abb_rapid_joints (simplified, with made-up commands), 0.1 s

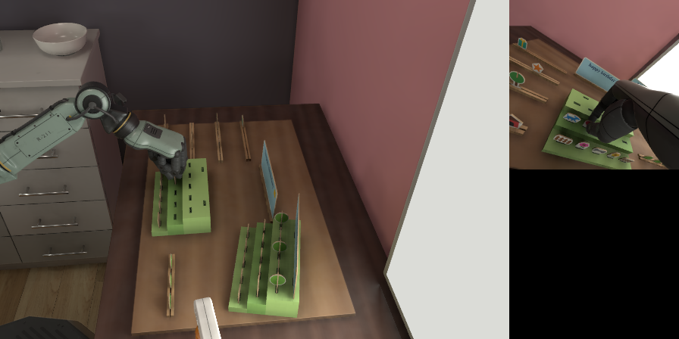R joints 32 -2 119 -18 -76 26, 471 -296 72, 9 -10 -99, 51 -85 13, 0, tips 20 47 148, 22 66 150, 8 54 76, -14 51 68. Torso joints 719. Base. Camera -143 -947 797, 65 43 -63, 58 -82 3
MoveAbsJ [31.6,-2.4,119.2,-18.4,-76.1,26.0], v10, fine, tool0;
g_MoveTo 0.0;
Set_thumb [19.6,46.6,147.9];
Set_index [22.5,65.9,149.9];
Set_middle [8.3,53.5,75.5];
Set_ring [-13.6,51.4,67.6];
Set_torso [719.3];
Set_base [0.0,0.0,0.0];

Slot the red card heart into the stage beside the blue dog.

MoveAbsJ [31.4,-2.5,119.6,-18.4,-76.4,26.0], v20, fine, tool0;
Set_thumb [20.6,42.7,147.9];
Set_index [22.5,69.8,149.9];
Set_middle [8.3,53.5,75.4];
Set_ring [-13.5,50.5,68.1];
